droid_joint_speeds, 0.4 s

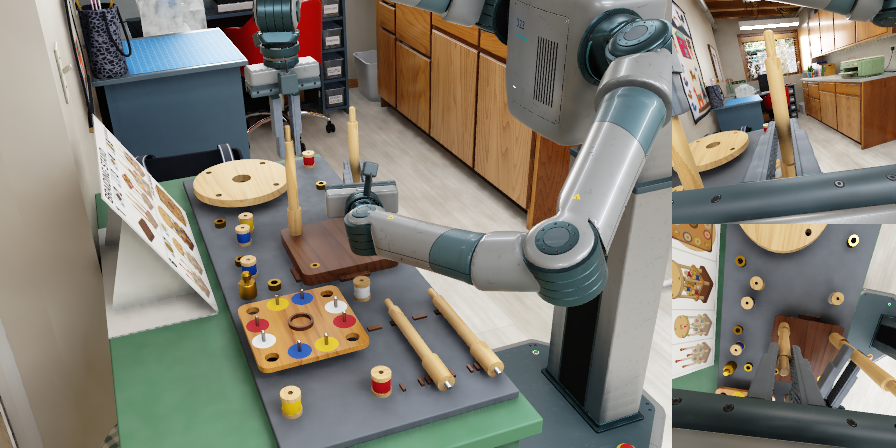R joints 109 18 -104 89 -72 83 156, 629 -40 223, 0 0 -100, -100 -3 0, 19. L joints 59 40 -81 101 -18 44 -100, 500 -37 162, -25 -97 0, -97 25 0, 19. Torso joints 735. Base. Camera 917 1204 749, -25 -84 -48, -95 31 -5

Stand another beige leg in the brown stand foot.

[-0.08, 0.02, 0.13, 0.01, -0.08, 0.09, -1.21, 0.76, 0.00, 0.00, 0.00, 0.00, 0.00, 0.00, 0.00, 1.00, 0.000, 0.000, 0.000, 0.000]
